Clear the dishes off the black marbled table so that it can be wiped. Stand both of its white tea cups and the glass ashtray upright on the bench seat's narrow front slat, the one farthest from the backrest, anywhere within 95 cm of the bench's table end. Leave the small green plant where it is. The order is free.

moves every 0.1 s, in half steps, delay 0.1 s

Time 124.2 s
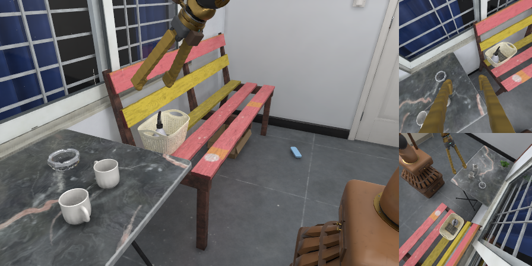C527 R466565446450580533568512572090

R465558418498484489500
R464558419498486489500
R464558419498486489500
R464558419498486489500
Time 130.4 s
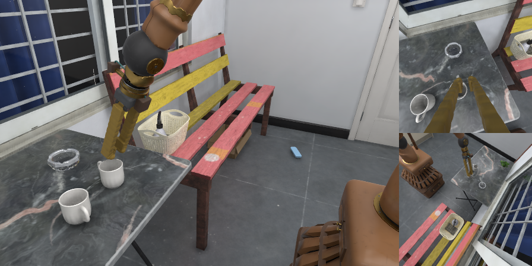C527 R443603421461589524553500585016

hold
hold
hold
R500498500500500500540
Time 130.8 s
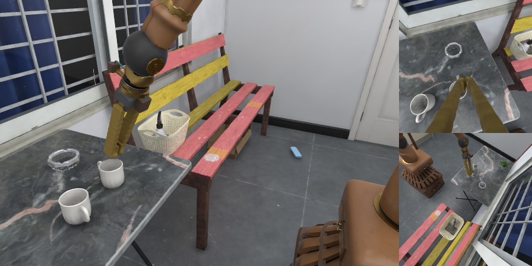C527 R443603421461589524553500585000

R500498500500500500540
R501500498500500500540
R503500499500500500540
R502500501500500500540
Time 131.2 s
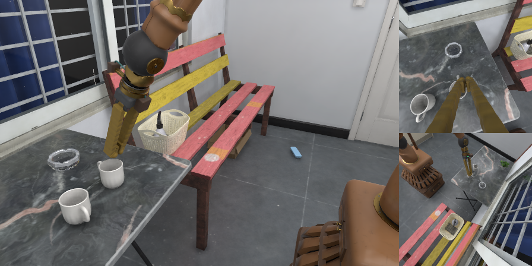C527 R443603421461589524553500585007

R499498502500500500540
R500498500500500500540
R500500500500500500540
R500500500500500500540
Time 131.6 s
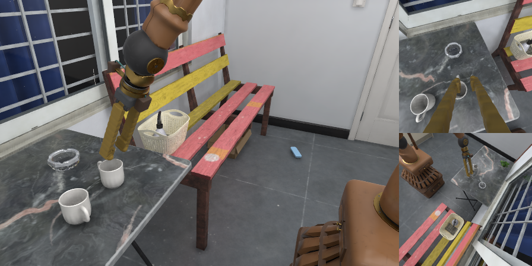C527 R443603421461589524553500585042

R500500500500500500540
R500498500500500500539
hold
hold
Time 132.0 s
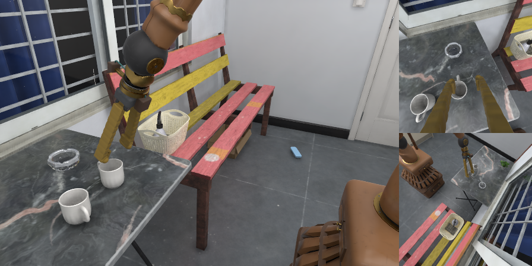C527 R443603421461589524552500585078

hold
hold
hold
R502498497
R507492490
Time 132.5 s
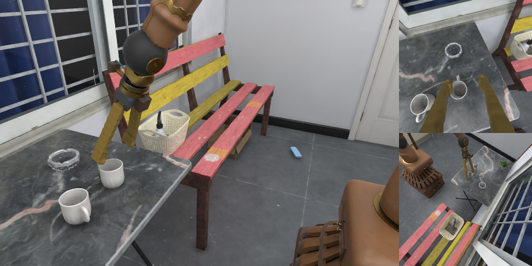C527 R443603421461589524553500585090

R514490475
R520496454
R516514449
R501540465500498500500
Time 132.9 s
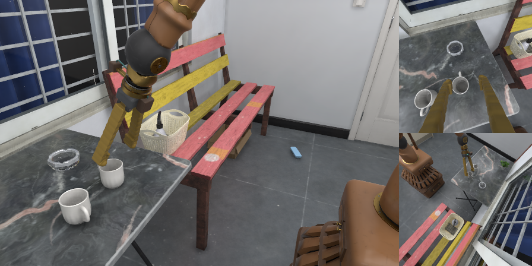C527 R446602414461589524553500585090

R487558487
R483556501498498499500
R483544508
R485536509
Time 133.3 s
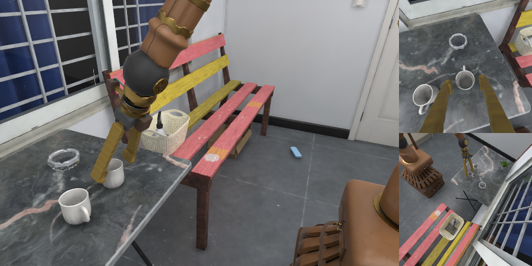C527 R443613412461589524552499586090

R488526507
R492516505
R493506503
hold
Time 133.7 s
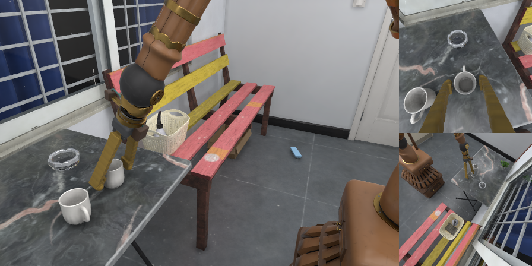C527 R441618413461589524551500586090

hold
hold
R500500500499500502460
R500500500500500500460
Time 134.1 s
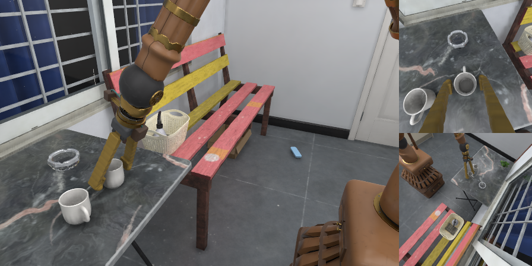C527 R441618413461589523551500586090

R502498501500500500460
hold
R500500500500500500460
R500500500500500500460
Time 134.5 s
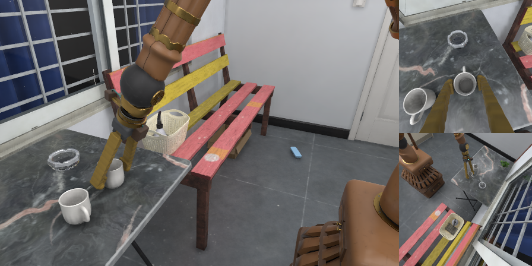C527 R441618413461589523551500586071

R500500500500500500460
R500500500500500500490
R500498500500500500490
R500490500500500500490
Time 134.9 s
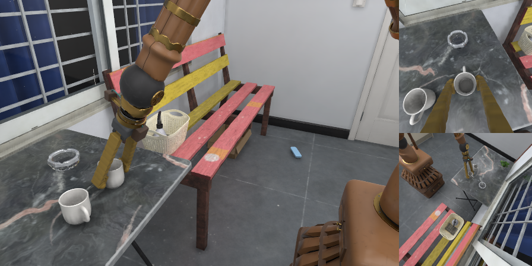C527 R441618413461589523551500586068

R502478501
R505460508
R511444516
R518444528500502500500
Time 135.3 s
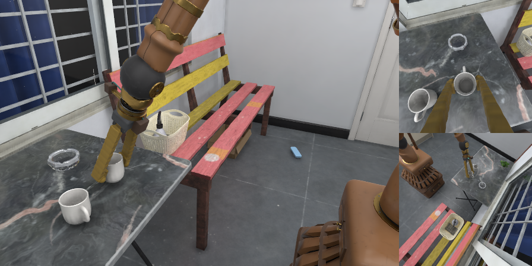C527 R442611415461589523551500586068

R522450536
R519466529500502500500
R513478520
R507492512501502498500
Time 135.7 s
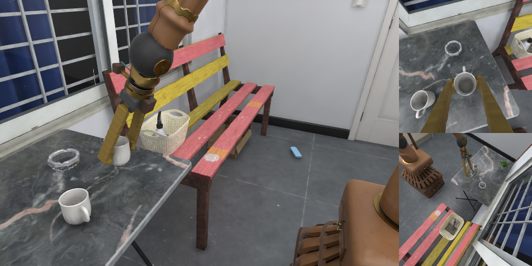C527 R446603421461589523552501585068

hold
hold
R508492510
R517484525500502500500
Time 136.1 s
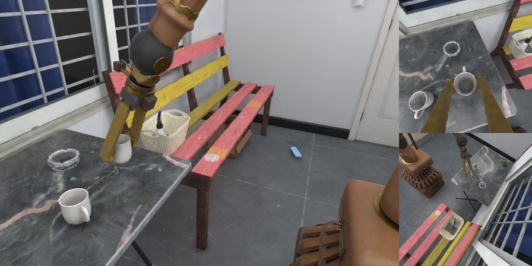C527 R447602422461589524553500585068

R531478548500506500500
R544476569500508500500
R553482584500510500500
R556488591503512499500
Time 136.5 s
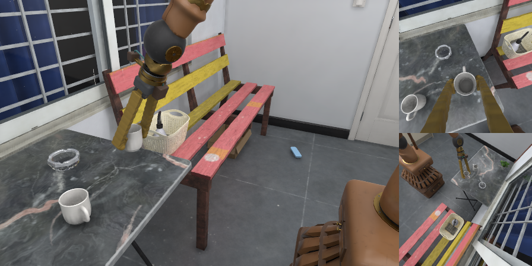C527 R455598436462589525557501582068

R557494592504512498500
R557500592501512498500
R557506592501514498500
R557510592503514499500
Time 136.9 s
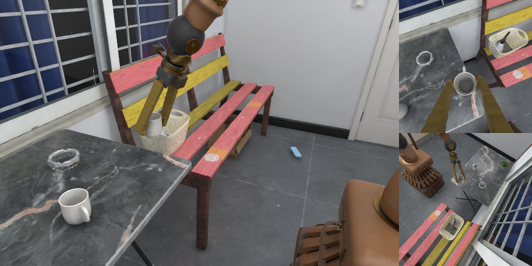C527 R468598457464589528564502577068

R558516590504514498500
R557522589504514498500
R555526588501516498500
R555530588501516498500
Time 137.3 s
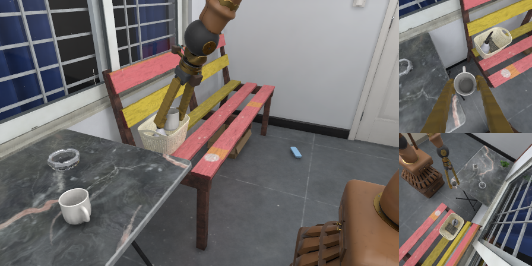C527 R480603476468589532572501570068

R555534588503514499500
R552538586503514499500
R551544583504516498500
R552548581504516498500
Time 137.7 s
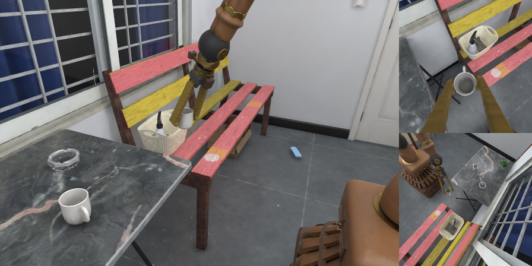C527 R492612495471589535578501562068

R550552580503516499500
R548558576501516498500
R545564574501514498500
R543568570503512499500
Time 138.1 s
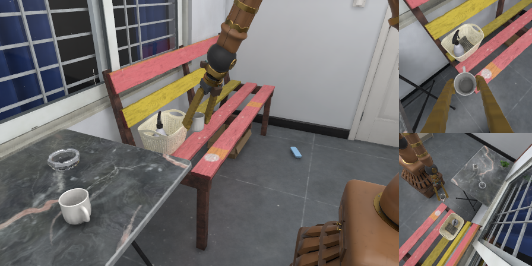C527 R503624512476589538585501553068

R540574567503512499500
R538578563503514499500
R535584556503512499500
R531588548503510499500
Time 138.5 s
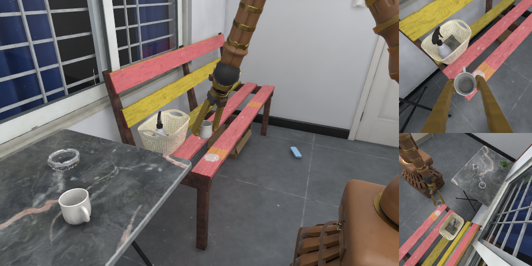C527 R512641526479589540589500545068

R526594541503510499500
R520596532503508499500
R514590523502508501500
R507582514500506500500
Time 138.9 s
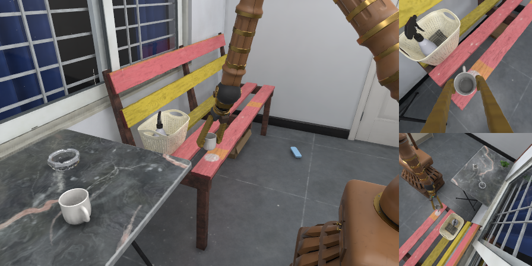C527 R516662534482589542592500539068

R505572508
R502560504
R500546500502500501500
R501538498
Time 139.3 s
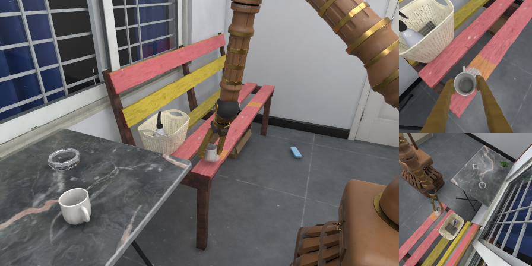C527 R517676535483589542592500538068

R500524500
R500514500
R500506500
hold
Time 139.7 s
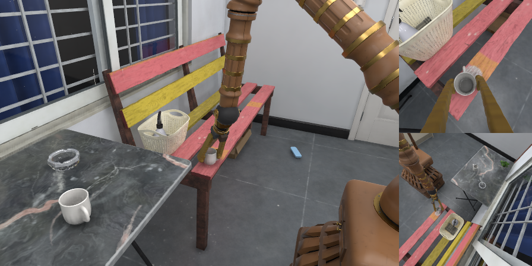C527 R517679535482589543592500538068

hold
R501504498500500500522
hold
hold
hold
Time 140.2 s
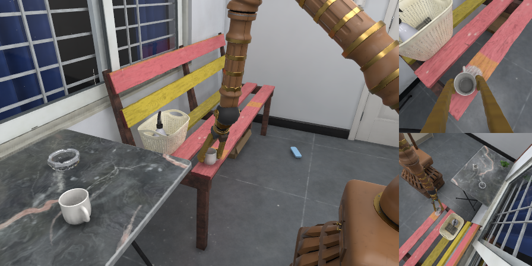C527 R517679535482589543592500538069

hold
hold
hold
hold
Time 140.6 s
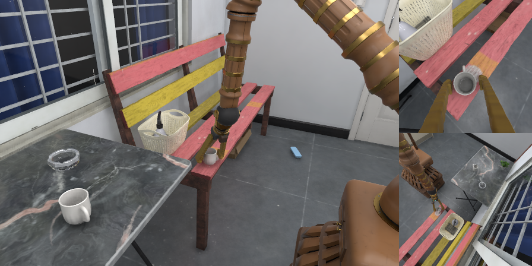C527 R517680535482589543592500538090

R499492497
R504478491
R508456481
R508432469
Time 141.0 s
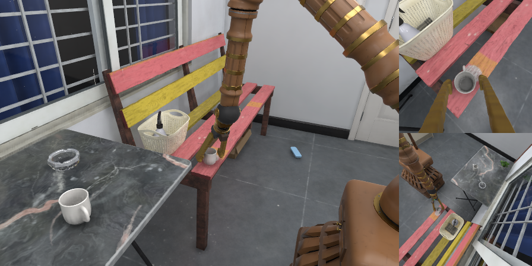C527 R518675532482589543592500538090

R504414460500498500500
R499406454503496499500
R492406450504494500500
R483408446506492499500
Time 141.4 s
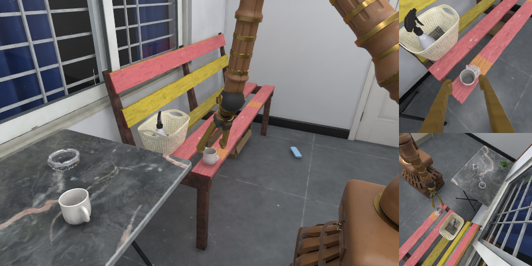C527 R517655523480587544591500541090

R478410445506492499500
R472412444506490502500
R470414440506490502500
R468418436504490500500
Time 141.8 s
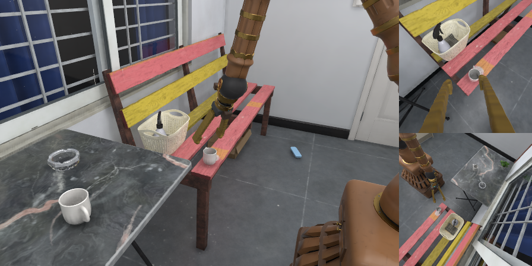C527 R512636510477585548588498547090

R465424432504488500500
R463428428504488500500
R461432425503488499500
R458438421503486499500
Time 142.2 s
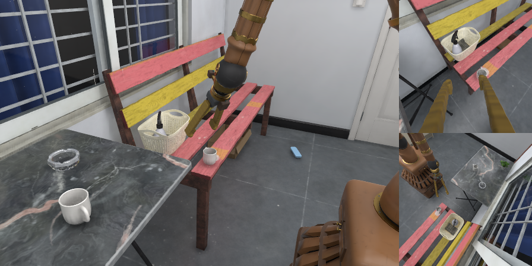C527 R504619494473583549584495554090

R455442419502486501500
R454446416502486501500
R456452414500484500500
R455456411498484499500
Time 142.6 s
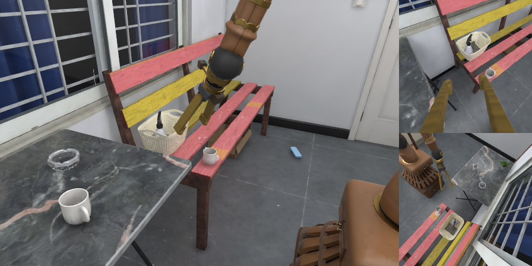C527 R494608475468582548578494563090

R453460410498484499500
R452466409498484499500
R450468408497484501500
R451470406496484500500
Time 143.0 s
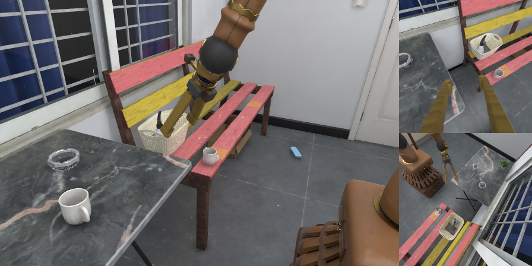C527 R484600455464582544570493571090

R452476405494484498500
R449478405494484498500
R449480405496486500500
R450484404494486498500
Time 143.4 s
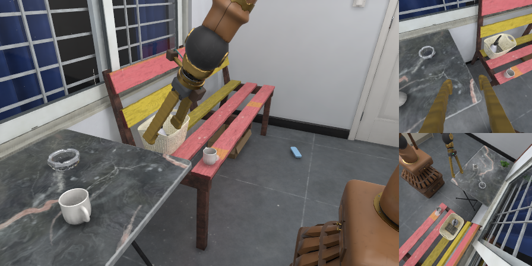C527 R473595434461584539562493578090

R450486404494484498500
R449488405493484500500
R449490405493484500500
R448492404493484500500
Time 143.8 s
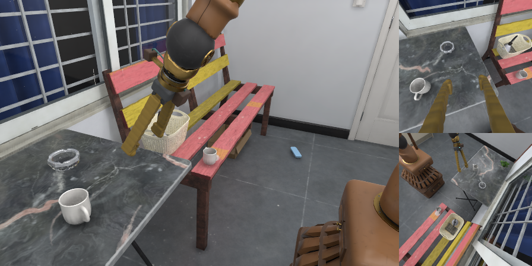C527 R463592412458585532553495585090

R448496404493486500500
R445500405491486499500
R444502406491486499500
R444508406493486500500
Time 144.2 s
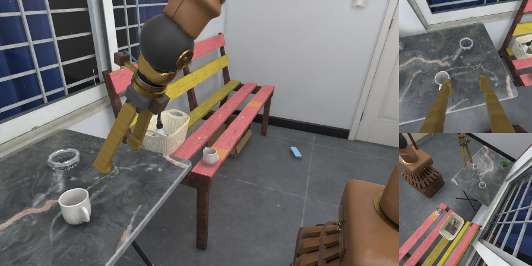C527 R451591391457587524545498589090

R444514416494488498500
R449520431496490500500
R459524452496492500500
R474524478496496500500
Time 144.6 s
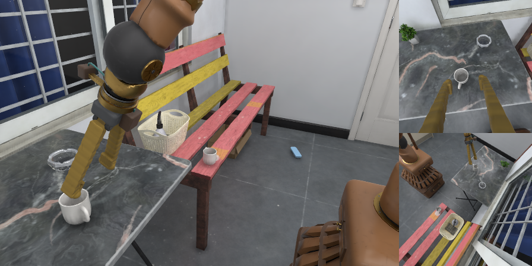C527 R441595375457588519538499592090

R484518495
hold
hold
hold
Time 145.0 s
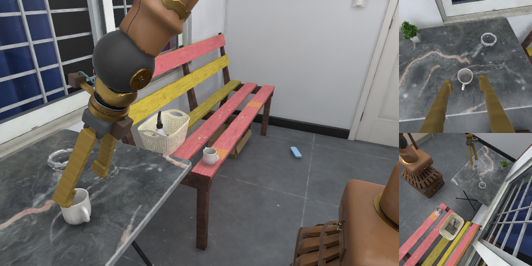C527 R439597375457588518538500593090

R494510501
R488524504
R479544510
R472558513
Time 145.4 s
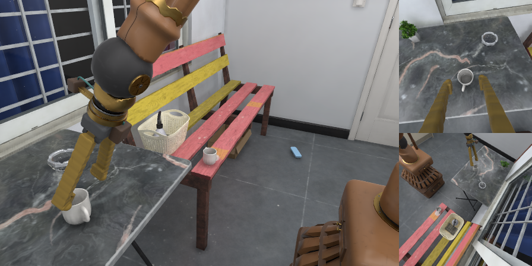C527 R436603376457588517538500593090

R471560512
R472554510
R477544509
R483534508
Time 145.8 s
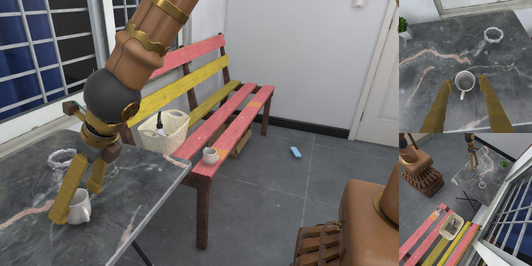C527 R430615378457589517538500593090

R488522504
R493512503
hold
hold
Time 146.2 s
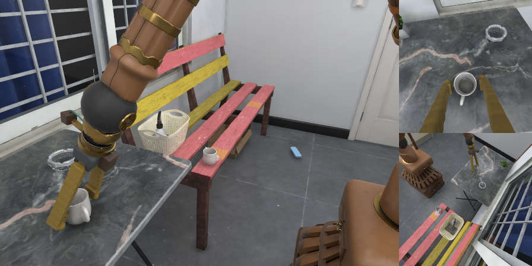C527 R428619379457588517538500593090

hold
R500500500500500500460
R500500500500500500460
R500500500500500500460
hold
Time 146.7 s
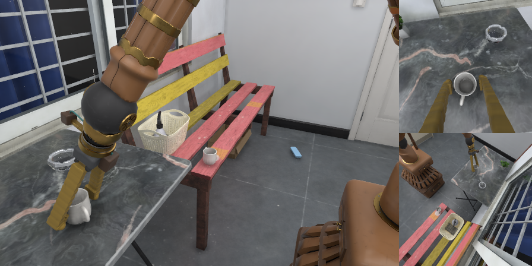C527 R428619379456588517538500593083

R500498500500500500460
R500498500500500500460
R500498500500500500490
R500500500500500500490
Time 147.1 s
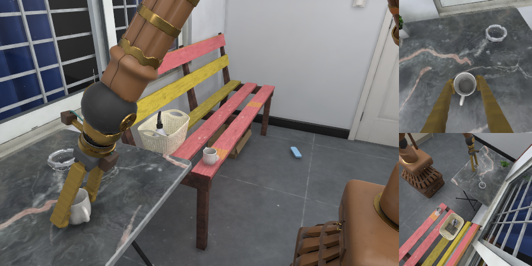C527 R428618379456588517538500593069

R502492501500500500490
R502482501
R505464510
R513446528
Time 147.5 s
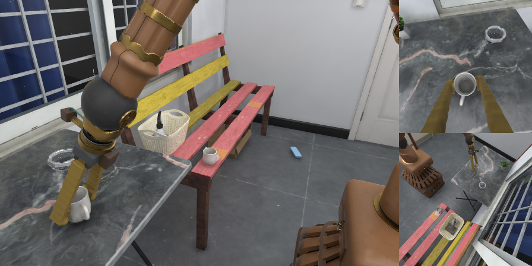C527 R429615380456588518538500593069

R523440541500502500500
R532450554501504498500
R528464552501504498500
R520478539
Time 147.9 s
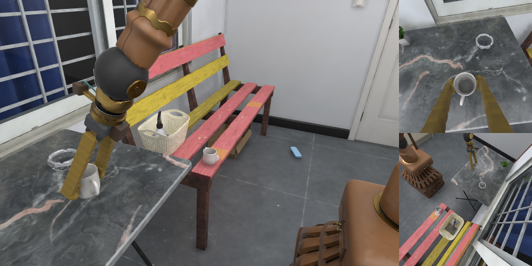C527 R435604390457588518539501592069

R513490520501502498500
hold
hold
hold
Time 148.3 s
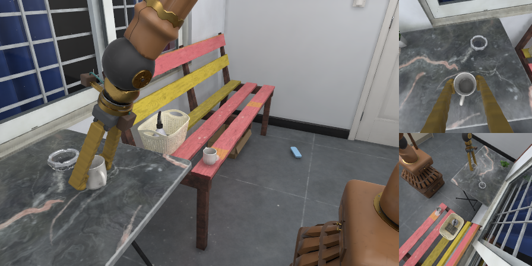C527 R436603393458589519540500592069

hold
R507496514500502500500
R517492532500504500500
R531486556499506502500
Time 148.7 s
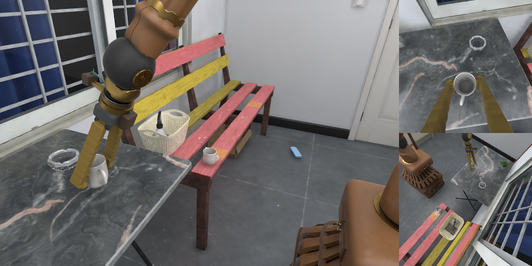C527 R438602396458589519541500591069

R541484577500508500500
R549488589501510498500
R552492596503512499500
R554496597503512499500
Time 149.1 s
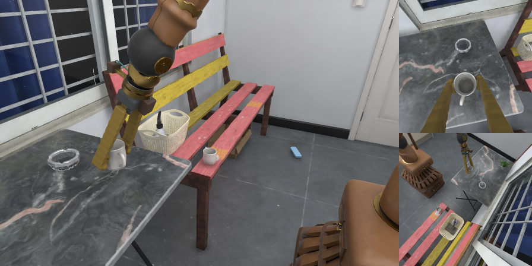C527 R448600415458588521547501588069

R554500597501514498500
R554502597501516498500
R553504599503516499500
R553508599504514498500
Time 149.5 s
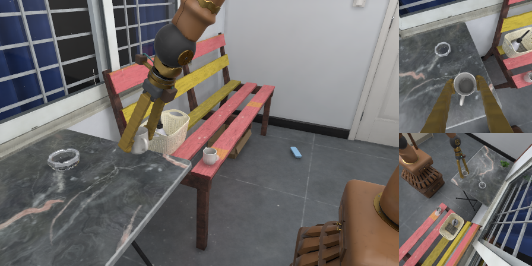C527 R460601436461588525556502583069

R554510597504516498500
R554512597503516499500
R551512597503516499500
R554514597501518498500
